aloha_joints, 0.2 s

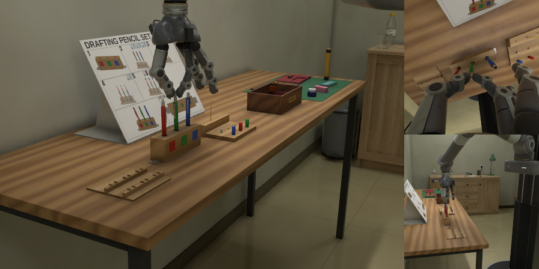R joints 0 67 -49 102 -96 -55 -110, 486 -328 166, 0 -1 -100, -77 -64 0, 3, tips 0 -15 176, 30 96 176, 0 12 179, -30 95 176. Torso joints 961. Base. Camera 361 893 417, 5 -96 -29, -100 -5 1
[-0.002, 1.164, -0.858, 1.787, -1.667, -0.968, -1.927, 0.02, 0.000, -0.015, 0.176, 0.030, 0.096, 0.176, 0.000, 0.012, 0.179, -0.030, 0.095, 0.176, 0.961, 0.000, 0.000, 0.000]

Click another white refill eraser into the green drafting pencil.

[-0.007, 1.149, -0.868, 1.797, -1.676, -0.976, -1.923, 0.07, 0.000, -0.017, 0.176, 0.030, 0.095, 0.176, 0.000, 0.015, 0.179, -0.030, 0.096, 0.176, 0.961, 0.000, 0.000, 0.000]
